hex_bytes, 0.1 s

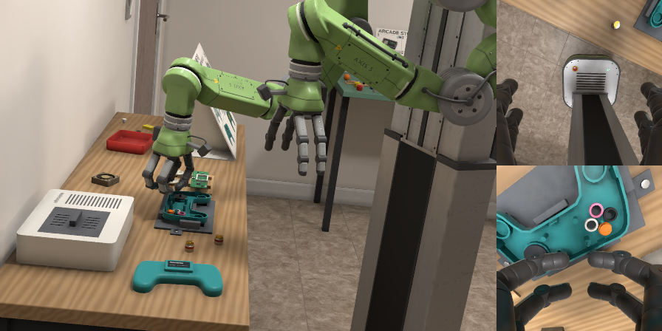R -124 527 1429, -8 100 4, -47 -1 -88, 17, tips 18 -17 130, 18 16 131, -18 16 131, -18 -16 131. L 127 364 1250, 0 100 0, -39 0 92, 126, tips 18 74 147, 18 -74 147, -18 -74 147, -18 74 147. Base. Camera 1380, 3 30 95, 99 -11 0

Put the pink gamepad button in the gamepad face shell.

75D6FC8098228108CDDCE800800800800800800800800800800800800800800800800800800000800800800800800800800800800800800800800800800
